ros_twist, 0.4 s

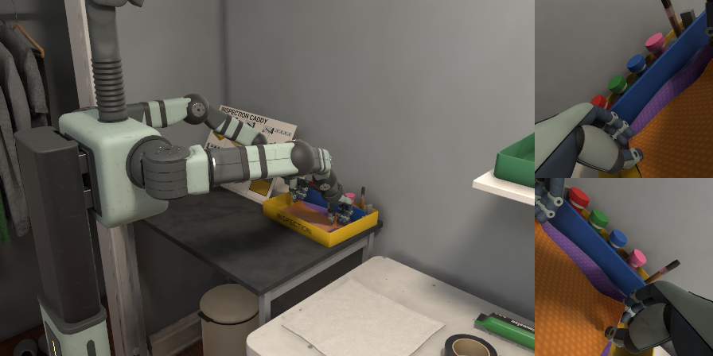R 675 -155 43, -1 10 -99, 100 1 -1, 16, tips 13 25 104, 18 54 105, 4 53 105, -11 54 102. L 687 29 49, 1 -12 -99, -100 0 -1, 16, tips 13 -25 105, 18 -53 105, 3 -54 105, -10 -54 102. Base. Camera -397 -1093 757, 60 71 -38, 76 -64 0

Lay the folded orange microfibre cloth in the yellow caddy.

right_twist: {linear: {x: 0.012, y: 0.000, z: 0.040}, angular: {x: 0.00, y: -0.03, z: -0.02}}
right_gripper: {position: 0.020}
right_thumb: {thumb_x: 0.000, thumb_y: -0.006, thumb_z: 0.000}
right_index: {index_x: 0.000, index_y: 0.004, index_z: 0.000}
right_middle: {middle_x: 0.000, middle_y: 0.007, middle_z: 0.000}
right_ring: {ring_x: 0.000, ring_y: 0.003, ring_z: 0.000}
left_twist: {linear: {x: 0.007, y: 0.002, z: 0.038}, angular: {x: 0.01, y: -0.03, z: 0.00}}
left_gripper: {position: 0.019}
left_thumb: {thumb_x: 0.000, thumb_y: 0.003, thumb_z: 0.000}
left_index: {index_x: 0.000, index_y: -0.003, index_z: 0.000}
left_middle: {middle_x: 0.000, middle_y: -0.004, middle_z: 0.001}
left_ring: {ring_x: 0.000, ring_y: 0.000, ring_z: 0.000}
cmd_vel: {linear: {x: 0.000, y: 0.000}, angular: {z: 0.000}}
